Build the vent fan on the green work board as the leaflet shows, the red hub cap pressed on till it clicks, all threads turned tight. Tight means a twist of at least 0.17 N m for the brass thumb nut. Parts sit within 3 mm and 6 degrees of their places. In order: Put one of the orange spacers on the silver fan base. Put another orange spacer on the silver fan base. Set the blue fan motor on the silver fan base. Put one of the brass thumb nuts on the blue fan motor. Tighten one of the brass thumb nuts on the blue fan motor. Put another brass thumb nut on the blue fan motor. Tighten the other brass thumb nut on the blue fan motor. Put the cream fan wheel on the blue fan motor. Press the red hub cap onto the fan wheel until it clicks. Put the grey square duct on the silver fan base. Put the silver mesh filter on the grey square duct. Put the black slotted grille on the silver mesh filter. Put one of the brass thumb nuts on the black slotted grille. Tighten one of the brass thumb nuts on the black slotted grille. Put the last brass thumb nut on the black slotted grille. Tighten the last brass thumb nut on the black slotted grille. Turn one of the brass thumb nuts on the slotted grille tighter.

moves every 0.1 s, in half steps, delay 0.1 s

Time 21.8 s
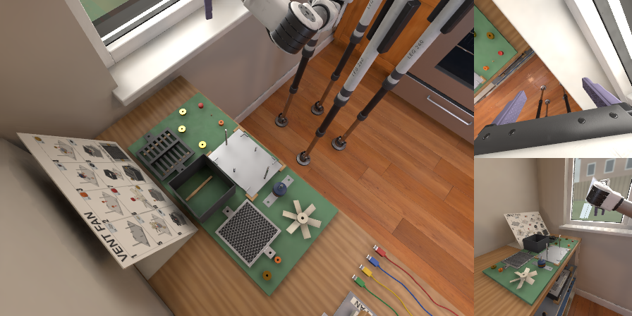C567 R472643442500600500464500593110e533611381

hold
B502501504
B507505516
B514511533
B521517549
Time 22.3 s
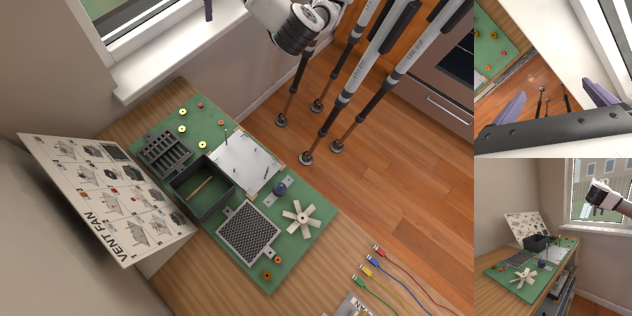C567 R472643433500600500460500592110e535611374

B526522561
B529525569
B530526573
B529525573
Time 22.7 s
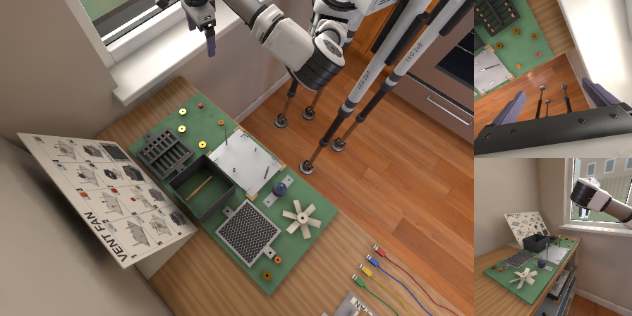C567 R476643391500600500444500583110e548611345

B527524567
B524520558
B519515544
B512509529
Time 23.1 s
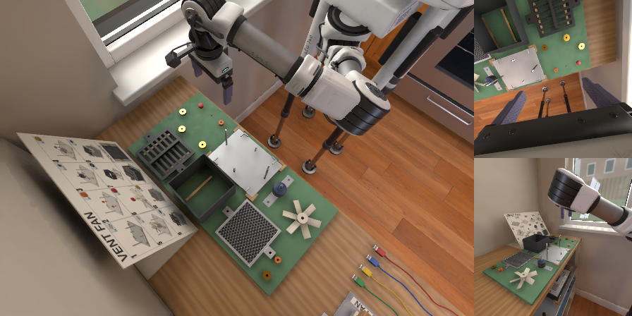C567 R486643354500600500431500572110e565611322

hold
hold
hold
hold
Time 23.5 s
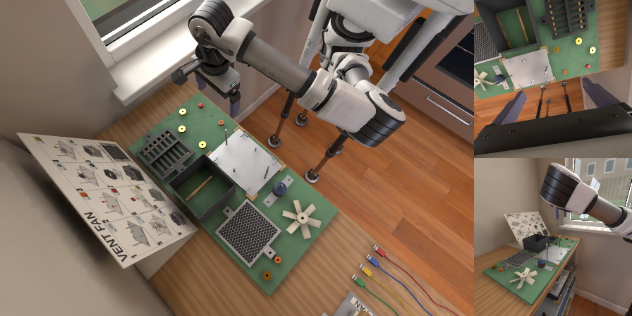C567 R487643351500600500430500571110e567611319

hold
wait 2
R499498502500498500500
R500502506500496500460
R501530516500490500460
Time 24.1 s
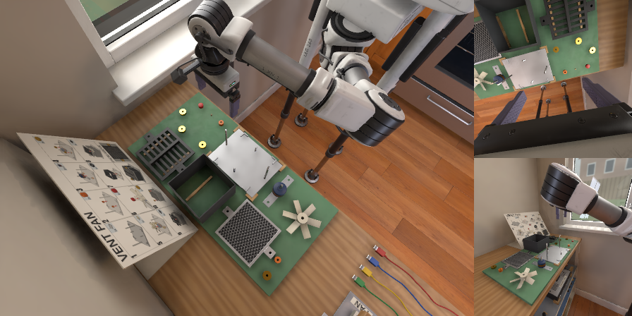C567 R487643351500600500429500570110e567611319

R499564523500484500460
R498598530500478500460
R498614536500476500460
R499622538500474500460
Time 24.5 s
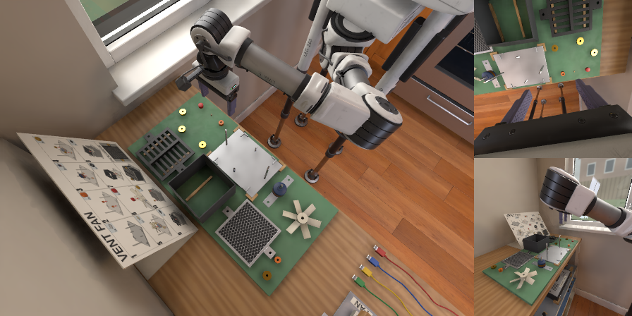C567 R487657356500600500421500562072e566615317

R497620538500474500467
R499616538500474500500
R500608535501478502500
R499588525501484502500
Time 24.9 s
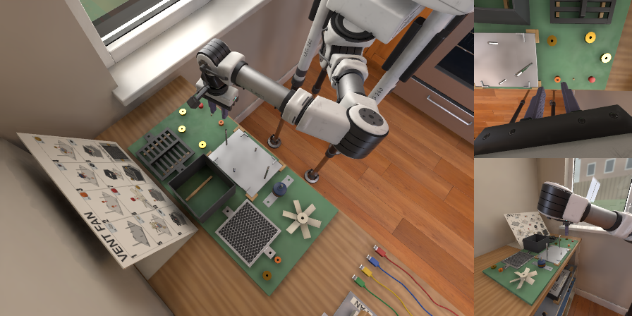C567 R487681364501600500411501546032e562622316

R498564515501490502500
R499542504
R501528502500498500500
R500516500
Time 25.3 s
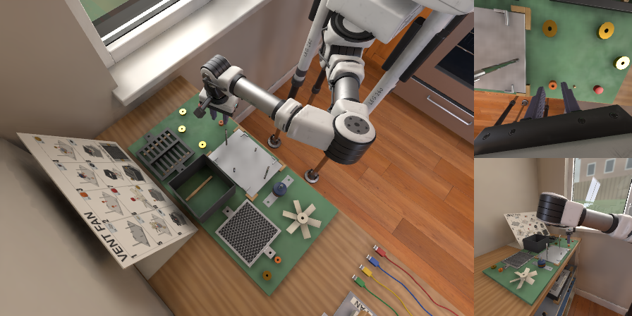C567 R487693366500600500409500541032e560626315

hold
hold
hold
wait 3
R502508501
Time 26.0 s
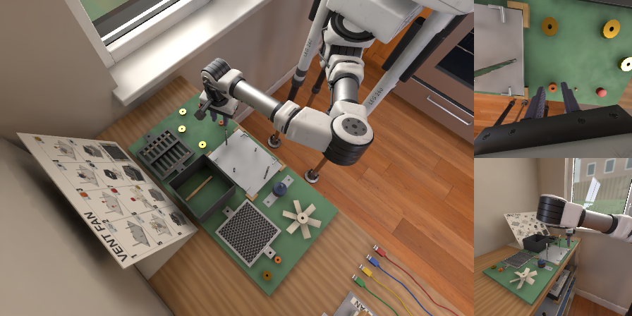C567 R487694366500600500409500541032e560627315

R503516503
R503522503
R501520502
R500514500
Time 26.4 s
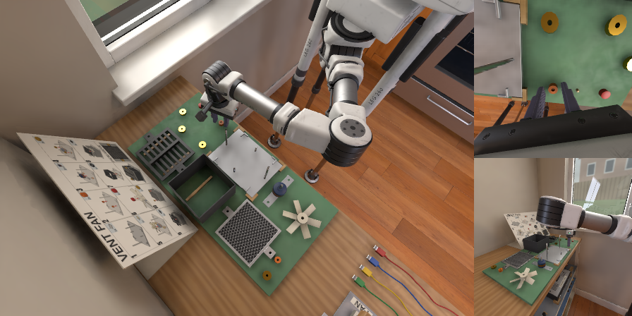C567 R487698367500600500409500541032e559628315

hold
hold
R500500500500500500468
hold
hold
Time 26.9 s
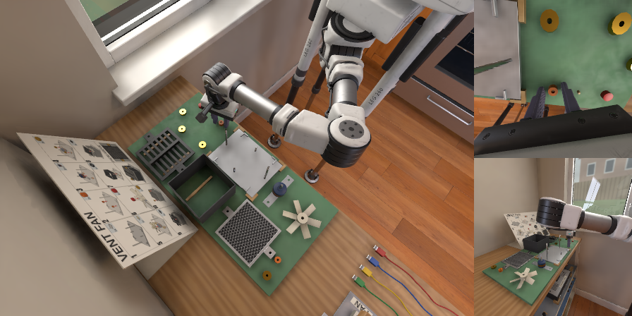C567 R487699367500600500409500541030e559629315

hold
hold
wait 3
R500486500
R500468500
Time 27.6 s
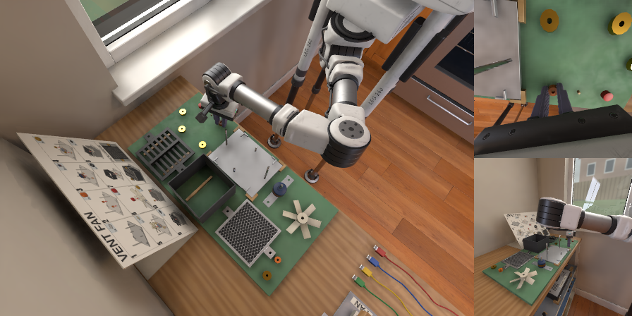C567 R487699367500600500409500541016e559628315

R502438499
R501410498
R502386491
R506380477
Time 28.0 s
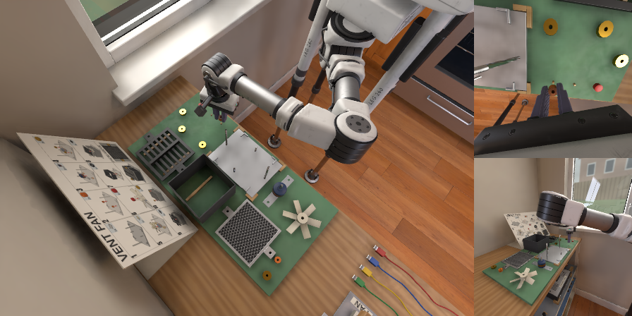C567 R487685367500600500409500541016e562621316

R516402441
R526436403
R532468376
R534488367
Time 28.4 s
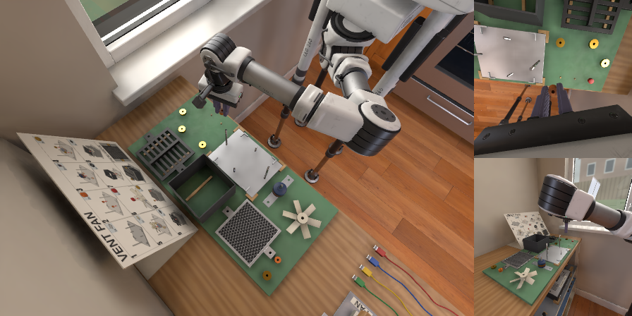C567 R491667353500600500409500541016e574618315

R533500365e571518494
R533512371
R527548400
R517586437
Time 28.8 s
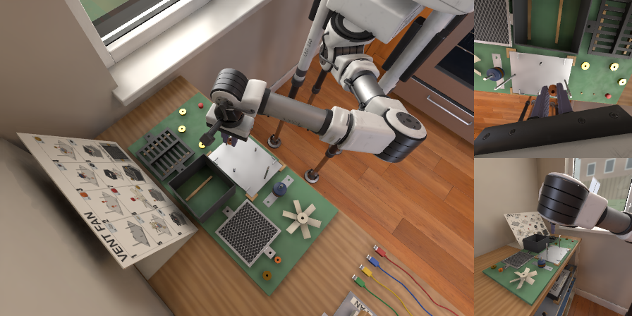C567 R497668327500600500409500541016e586623314

R506594471
R502578491
R500552500
R500534500
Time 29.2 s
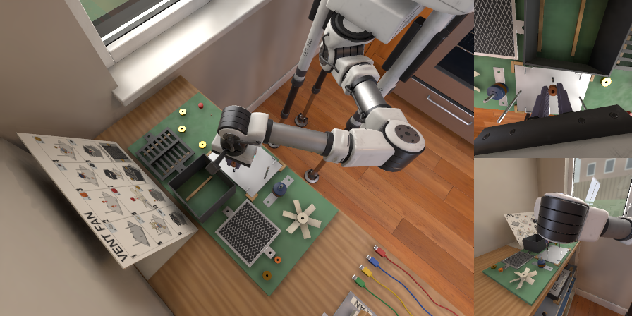C567 R499685321500600500409500541016e588631312

R500516500
R500506500
hold
hold
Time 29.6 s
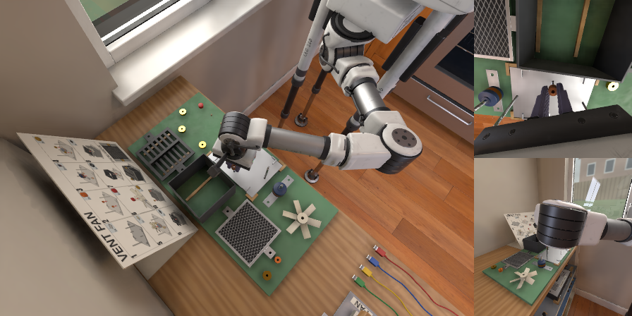C567 R499688321500600500409500541016e588632312

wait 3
R501506502
R501512502
R501516502
R501516502
hold
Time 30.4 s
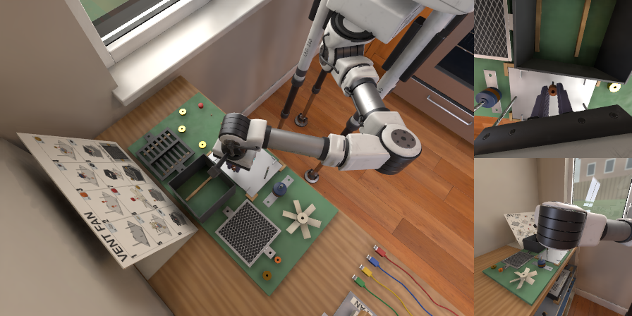C567 R499690322500600500409500541016e588634312

R500504500
hold
hold
R500506500
R500514500
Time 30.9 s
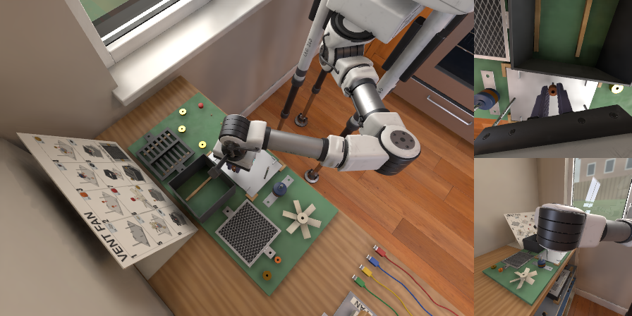C567 R499691322500600500409500541016e588634312

R500524500
R500526500
R500522500
R500516500
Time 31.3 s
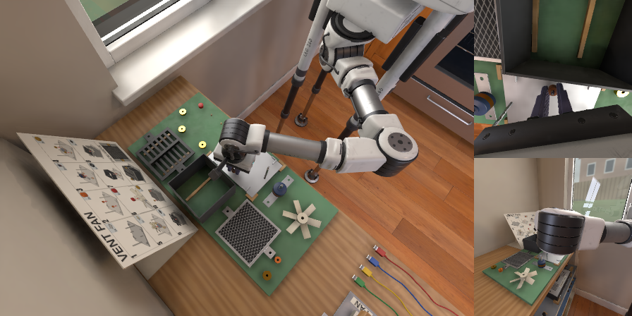C567 R499696322500600500409500541016e588636312

hold
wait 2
R500500500500500500510
hold
hold
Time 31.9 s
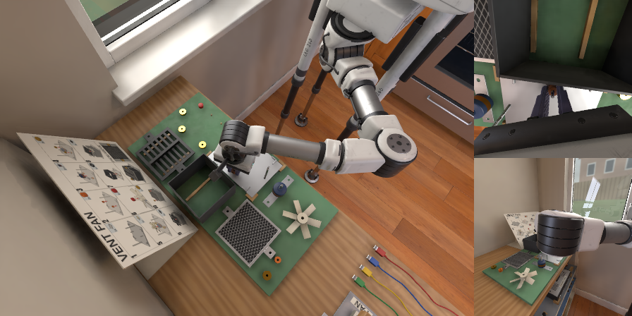C567 R499697322500600500409500541016e588637312

hold
hold
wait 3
R500488500
R500470500
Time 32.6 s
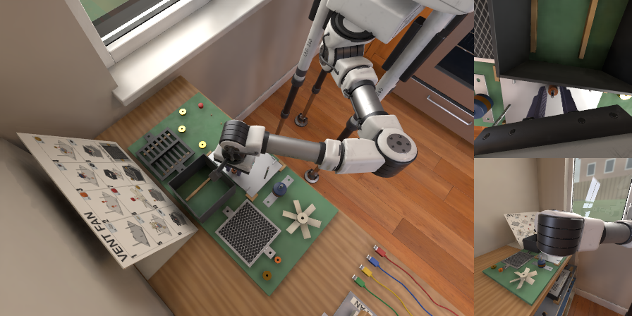C567 R499696322500600500409500541026e588636312

R500440500
R503416497
R508396483500494500500
R516396464500486500506
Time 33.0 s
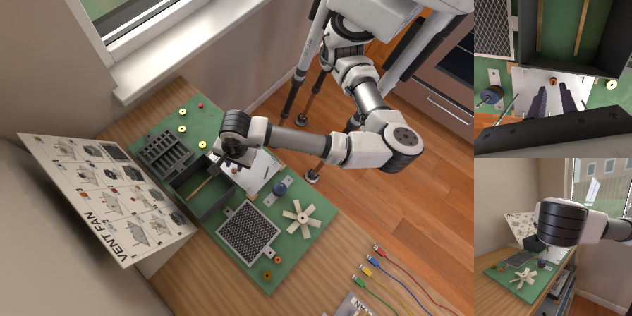C567 R500681321500600500408500540026e589629313

R532434430500470500500
R545484399500458500500
R554522380502450499500
R556534379502450499500
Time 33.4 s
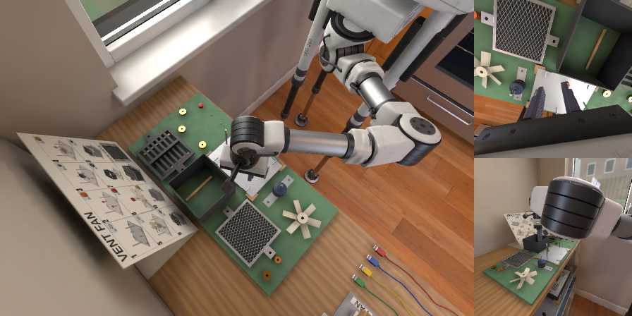C567 R508674303500600500401500515032e596626315

R554536380500452500500
R554536380500452500500
R554536380500450500500
R555536382499450498500
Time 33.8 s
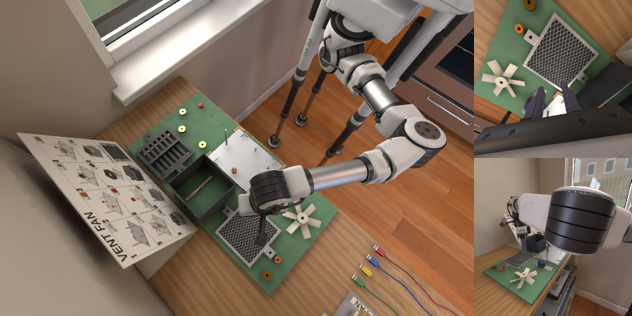C567 R519681279500600501402500481032e600630315

R554536384498452499500
R548534392498456501500
R536534418498466501500
R524536447500478500500
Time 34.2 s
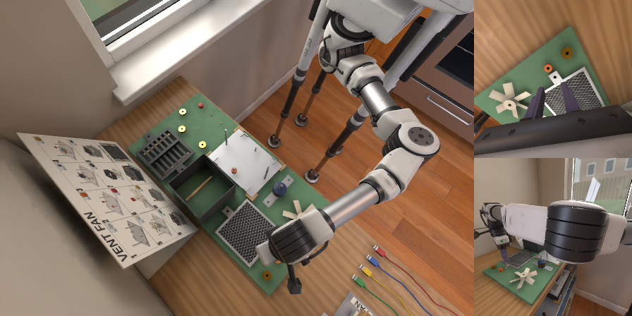C567 R528688258500600501412500452032e599634314

R509534474
R501526489498496501500
R499516498
hold
